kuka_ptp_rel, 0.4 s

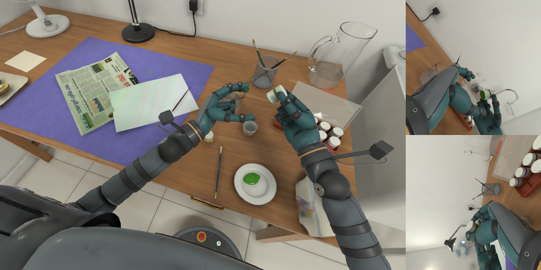R joints 3 33 -23 118 32 -8 129, 472 -56 963, 36 81 46, 89 -15 -43, 15, tips 15 25 124, 15 66 126, 6 45 63, -10 43 56, -22 42 51. L joints -2 27 -27 118 -20 -4 141, 446 21 938, 33 -92 20, -94 -34 1, 82, tips 15 3 124, 23 -94 126, 6 -94 125, -10 -40 66, -22 -39 60. Torso joints 654. Camera 118 22 1280, 50 17 -85, 32 -95 0

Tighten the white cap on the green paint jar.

R: GRIP(0.1)
L: PTP_REL {A1 3.03, A2 -2.41, A3 -2.67, A4 -0.99, A5 -0.15, A6 -2.66, A7 -1.22}
L: GRIP(55.2)
L: SET_thumb({thumb_x 0.1, thumb_y -8.4, thumb_z 0.1})
L: SET_index({index_x -0.1, index_y 10.9, index_z 0.0})
L: SET_middle({middle_x -0.1, middle_y 8.4, middle_z 0.0})
